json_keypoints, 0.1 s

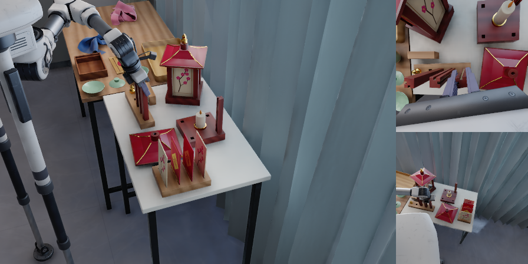R 584 -164 160, 33 -8 -94, -22 -98 0, 19. Camera -260 -1274 1090, 55 54 -63, 71 -71 1
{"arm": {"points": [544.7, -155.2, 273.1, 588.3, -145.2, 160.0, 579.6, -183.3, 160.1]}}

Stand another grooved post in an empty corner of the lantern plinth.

{"arm": {"points": [544.8, -155.1, 279.1, 586.2, -154.5, 166.1, 581.7, -174.0, 166.1]}}
